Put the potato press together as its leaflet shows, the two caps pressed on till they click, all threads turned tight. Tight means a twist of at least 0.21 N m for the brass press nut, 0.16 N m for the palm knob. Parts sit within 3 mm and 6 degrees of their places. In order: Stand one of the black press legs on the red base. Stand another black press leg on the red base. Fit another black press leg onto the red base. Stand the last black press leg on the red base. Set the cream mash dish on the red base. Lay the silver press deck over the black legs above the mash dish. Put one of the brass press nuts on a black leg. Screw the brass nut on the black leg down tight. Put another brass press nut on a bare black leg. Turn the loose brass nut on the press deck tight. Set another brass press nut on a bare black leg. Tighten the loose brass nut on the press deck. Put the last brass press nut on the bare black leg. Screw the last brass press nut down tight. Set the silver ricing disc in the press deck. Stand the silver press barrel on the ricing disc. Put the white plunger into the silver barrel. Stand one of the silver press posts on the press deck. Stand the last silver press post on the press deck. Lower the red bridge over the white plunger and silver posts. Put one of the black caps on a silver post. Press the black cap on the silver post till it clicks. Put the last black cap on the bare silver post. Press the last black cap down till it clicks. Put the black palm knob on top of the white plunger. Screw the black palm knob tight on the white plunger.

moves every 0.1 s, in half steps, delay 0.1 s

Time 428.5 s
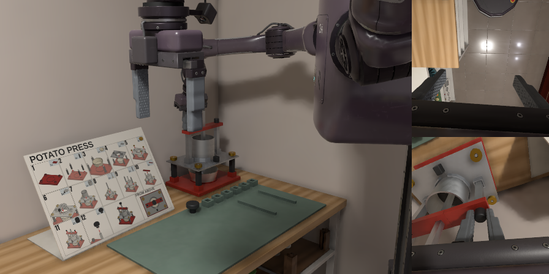C515 R483595633488597520415500447021e558516589 L485536404500600500568500427110e540462352

hold
hold
hold
R502498497
hold
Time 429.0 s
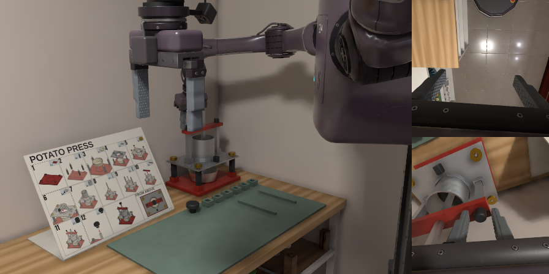C515 R483595633487597520415500447036e558516589 L485536404500600500568500427110e540462352

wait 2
R505484494
R506472492500500500464
R500470503
R496478512
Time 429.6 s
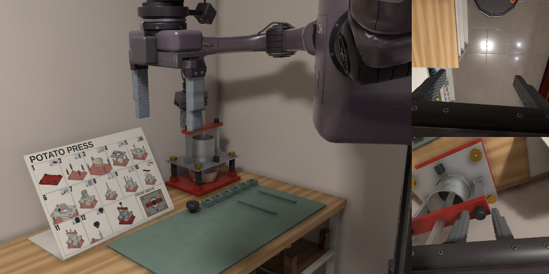C515 R483591632487597520415500447036e559515589 L485536404500600500568500427110e540462352

R496490509
R499496502
hold
hold
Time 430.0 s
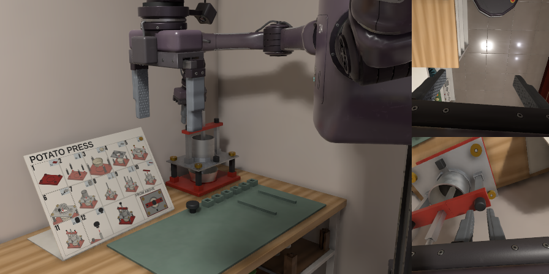C515 R482590635488597520415500447000e557515588 L485536404500600500568500427110e540462352

hold
hold
hold
hold
